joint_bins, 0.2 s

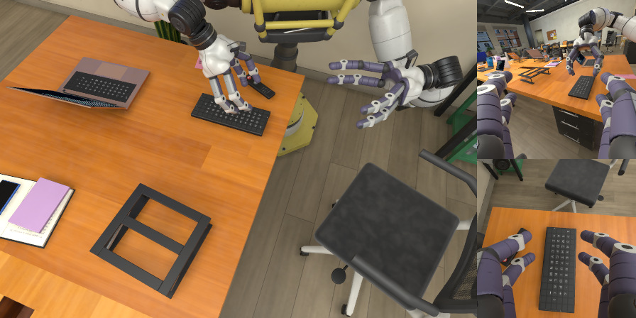R joints -27 117 47 127 129 -56 67, 547 -268 136, 17 52 -84, 95 -31 0, 113, tips 29 -70 235, 29 69 235, -29 69 234, -29 -69 235. L joints 42 20 -10 117 -86 72 -124, 654 59 232, 15 -99 -7, -98 -13 -18, 202, tips 29 117 235, 29 -117 234, -29 -117 234, -29 117 234. Torso joints 352. Camera 1319 -343 977, -51 3 -86, 6 100 0

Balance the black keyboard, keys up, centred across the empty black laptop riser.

139 109 118 134 118 118 132 217 128 112 128 128 147 128 128 147 128 128 109 128 128 128 128 128 128 128 128 255 128 128 128 128 128 128 128 128 128 128 128 128 128
